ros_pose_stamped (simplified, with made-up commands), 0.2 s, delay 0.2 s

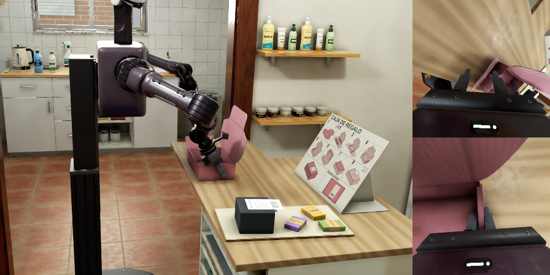R 441 -148 901, 52 0 -86, 1 -100 1, 12. L 424 227 1003, 21 -42 -88, 52 -71 47, 49. Base. Camera -73 -1846 1583, 24 93 -29, 97 -24 4
right_pose: {position: {x: 0.4405, y: -0.1483, z: 0.9011}, orientation: {x: 0.964, y: 0.004, z: 0.267, w: 0.002}}
right_gripper: {position: 0.0119}
left_pose: {position: {x: 0.4239, y: 0.2274, z: 1.0032}, orientation: {x: 0.925, y: 0.293, z: 0.038, w: 0.240}}
left_gripper: {position: 0.0490}
base: {forward: 0.0000, left: 0.0000, turn_left: 0.000}

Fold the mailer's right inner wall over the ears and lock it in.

right_pose: {position: {x: 0.4406, y: -0.1458, z: 0.8944}, orientation: {x: 0.959, y: 0.007, z: 0.283, w: -0.001}}
right_gripper: {position: 0.0114}
left_pose: {position: {x: 0.4313, y: 0.2421, z: 0.9739}, orientation: {x: 0.945, y: 0.162, z: 0.078, w: 0.272}}
